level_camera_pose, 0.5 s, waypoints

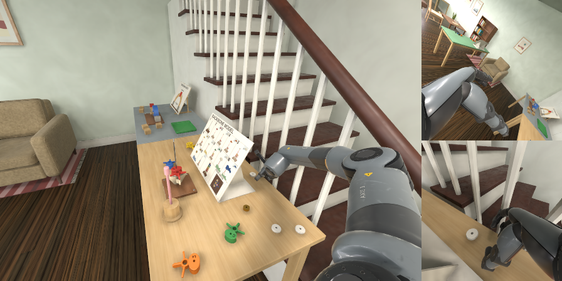R 252 563 730, -37 85 36, 79 8 61, 28, tips 17 16 108, 27 76 109, 6 44 75, -13 40 66. L -564 97 -32, 22 28 94, 98 -10 -20, 96, tips 17 13 122, 29 -106 123, 6 -107 125, -18 -107 121. Base. Head -36 26. Camera 1356, 0 45 89, 100 0 0
R563641432463585536579508561028t500500500i500500500m500500500r500500500 L359524242522528594598490480096t500500500i500500500m500500500r500500500 B500500500 E500500

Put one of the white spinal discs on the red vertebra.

R559640442463585537579508561027
